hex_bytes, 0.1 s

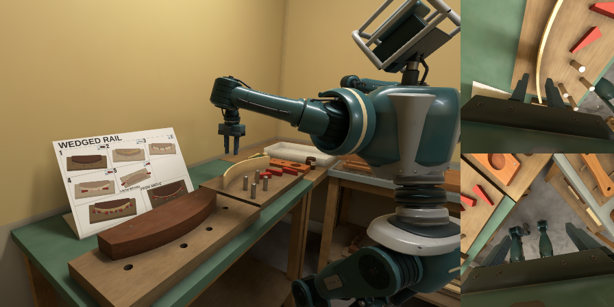R 512 186 1117, 0 100 0, 94 0 34, 110. L 11 278 1061, 1 100 -1, 85 -1 -53, 34. Base. Camera 437, 1 26 97, 100 -2 0

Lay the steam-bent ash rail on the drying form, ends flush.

8008008008008008000008D17F8867801802832B7C800800800
